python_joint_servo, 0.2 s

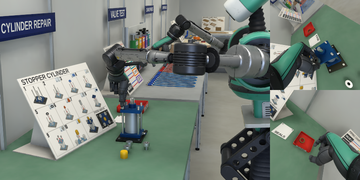R joints 46 74 -18 128 69 -89 42, 444 -291 231, 0 0 -100, 100 -1 0, 22, tips 15 22 124, 15 73 126, 7 44 74, -10 40 66, -21 39 59. L joints 105 47 -101 87 126 -63 -56, 523 130 145, 1 1 -100, -6 100 1, 9, tips 17 -30 124, 15 -64 126, 7 -45 63, -10 -42 56, -22 -42 51. Torso joints 269. Base. Camera 178 1563 525, 20 -96 -22, -98 -20 0
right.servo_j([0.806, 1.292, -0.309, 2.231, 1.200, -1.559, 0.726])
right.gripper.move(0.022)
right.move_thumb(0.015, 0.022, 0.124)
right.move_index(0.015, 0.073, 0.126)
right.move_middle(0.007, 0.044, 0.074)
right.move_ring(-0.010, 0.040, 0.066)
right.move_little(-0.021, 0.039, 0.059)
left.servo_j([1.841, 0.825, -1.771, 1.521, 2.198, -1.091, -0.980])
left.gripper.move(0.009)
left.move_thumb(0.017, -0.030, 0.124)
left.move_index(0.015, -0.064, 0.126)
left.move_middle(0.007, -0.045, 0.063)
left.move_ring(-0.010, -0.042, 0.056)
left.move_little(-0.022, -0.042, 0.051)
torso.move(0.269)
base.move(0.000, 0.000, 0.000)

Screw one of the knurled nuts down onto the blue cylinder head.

right.servo_j([0.812, 1.290, -0.308, 2.230, 1.204, -1.565, 0.725])
right.move_thumb(0.015, 0.021, 0.124)
right.move_index(0.015, 0.072, 0.126)
right.move_middle(0.006, 0.044, 0.074)
right.move_ring(-0.010, 0.041, 0.065)
right.move_little(-0.021, 0.040, 0.058)
left.servo_j([1.782, 0.630, -1.709, 1.218, 2.320, -1.468, -1.493])
left.gripper.move(0.000)
left.move_thumb(0.016, -0.046, 0.119)
left.move_index(0.018, -0.046, 0.120)
left.move_ring(-0.010, -0.043, 0.056)
left.move_little(-0.021, -0.041, 0.052)
torso.move(0.267)
